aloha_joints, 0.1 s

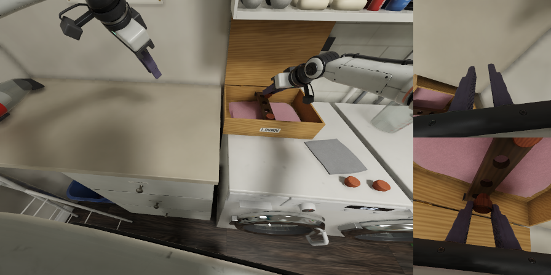R joints 97 24 -111 55 97 -36 12, 777 -169 131, 65 24 -72, -35 94 0, 34. L joints 115 52 -92 99 85 -84 13, 570 272 280, 50 1 -87, 49 82 29, 24. Torso joints 365. Base. Camera 146 14 481, 64 12 -76, 18 -98 0
[2.001, 0.914, -1.614, 1.732, 1.491, -1.472, 0.218, 0.19, 1.691, 0.423, -1.930, 0.952, 1.693, -0.632, 0.211, 0.27, 0.365, 0.000, 0.000, 0.000]

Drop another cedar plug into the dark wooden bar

[2.001, 0.914, -1.614, 1.732, 1.491, -1.472, 0.218, 0.19, 1.689, 0.426, -1.928, 0.961, 1.681, -0.621, 0.220, 0.22, 0.365, 0.000, 0.000, 0.000]
